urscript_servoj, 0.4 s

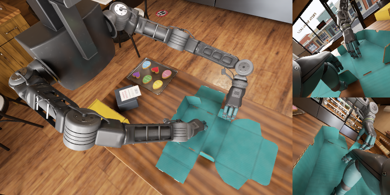R joints 93 3 -130 66 -35 23 133, 578 92 16, 1 2 -100, 26 96 2, 96, tips 15 -13 123, 21 106 124, 4 107 125, -13 107 122. L joints 54 32 -40 51 98 -75 -80, 664 257 63, 9 -22 -97, -22 95 -23, 40, tips 14 -19 124, 21 -74 125, 4 -74 125, -12 -75 122. Torso joints 324. Base. Camera 698 -239 839, -45 36 -82, 77 63 -14
servoj([1.6271, 0.0499, -2.2721, 1.1452, -0.6143, 0.3958, 2.3286]) # right
rq_move(0) # right
set_thumb([0.015, -0.013, 0.123]) # right
set_index([0.021, 0.106, 0.124]) # right
set_middle([0.004, 0.107, 0.125]) # right
set_ring([-0.013, 0.107, 0.122]) # right
servoj([0.9346, 0.5631, -0.6905, 0.8820, 1.7069, -1.3044, -1.3894]) # left
rq_move(150) # left
set_thumb([0.014, -0.019, 0.124]) # left
set_index([0.021, -0.074, 0.125]) # left
set_middle([0.004, -0.074, 0.125]) # left
set_ring([-0.012, -0.075, 0.122]) # left
set_torso([0.324])
set_base([0.000, 0.000, 0.0000])

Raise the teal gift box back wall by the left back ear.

servoj([1.6233, 0.0077, -2.3146, 1.1081, -0.6144, 0.4288, 2.3664]) # right
set_middle([0.000, 0.105, 0.128]) # right
set_ring([-0.013, 0.106, 0.121]) # right
servoj([0.9611, 0.5601, -0.7347, 0.9099, 1.6490, -1.3434, -1.4619]) # left
rq_move(149) # left
set_ring([-0.012, -0.074, 0.122]) # left
set_torso([0.323])
set_base([0.000, 0.000, -0.0004])
